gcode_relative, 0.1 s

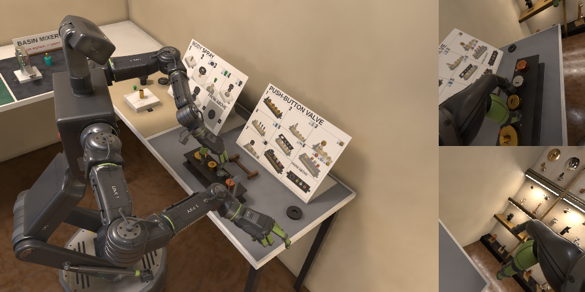R 464 -545 127, 37 -29 -88, 59 -66 47, 95, tips 15 -9 124, 24 99 126, 6 103 126, -10 40 66, -21 40 59. L 423 -151 88, 1 0 -100, -81 58 -1, 41, tips 15 -19 124, 25 -74 126, 6 -75 126, -10 -42 58, -22 -40 53. Base. Camera 37 -1032 1037, 32 68 -66, 93 -36 8

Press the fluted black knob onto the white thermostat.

T1 G91 G1 X0.0 Y0.0 Z0.0 A0.0 B0.0 C0.0 S96.0
T2 G91 G1 X-0.1 Y2.1 Z16.7 A0.1 B0.0 C0.5 S40.9
T2 M100 (ring) 0.0 -0.6 -1.1
